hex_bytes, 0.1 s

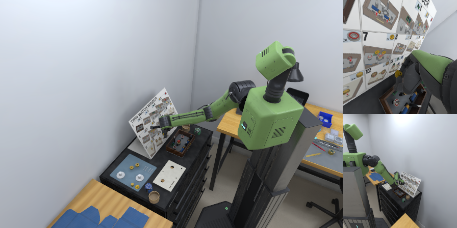R -19 1170 1141, 9 100 -3, -1 3 100, 8, tips 17 30 107, 18 63 108, 6 44 68, -10 42 60. Base. Camera 2147, 1 66 76, 100 -2 0

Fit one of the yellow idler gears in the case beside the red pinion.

7337CD8397F181D7FEF1D800800800800800800800800800800800800800800800
